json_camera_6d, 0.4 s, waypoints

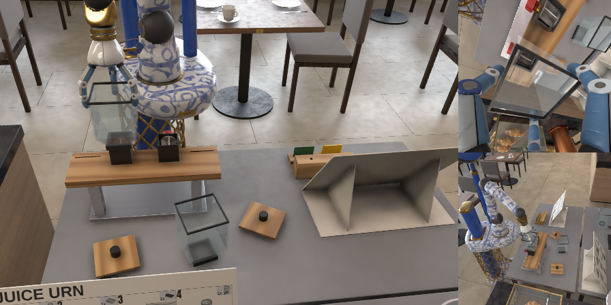R -301 -141 1038, 0 89 46, 13 45 -88, 114, tips 0 -63 148, 59 32 147, -57 31 147. Base. Camera 891, 3 -79 -62
{"arm": {"position": [-0.301, -0.141, 1.038], "rotation": [0.991, -0.057, 0.119, 0.132, 0.452, -0.882], "gripper": 0.114, "thumb": [0.000, -0.063, 0.148], "index": [0.059, 0.032, 0.147], "middle": [-0.057, 0.031, 0.147]}, "base": [0.000, 0.000, 0.000]}

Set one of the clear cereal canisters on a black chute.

{"arm": {"position": [-0.301, -0.134, 1.043], "rotation": [0.991, -0.057, 0.119, 0.132, 0.452, -0.882], "gripper": 0.099, "thumb": [0.000, -0.048, 0.148], "index": [0.021, 0.020, 0.145], "middle": [-0.017, 0.019, 0.143]}, "base": [0.000, 0.000, 0.000]}
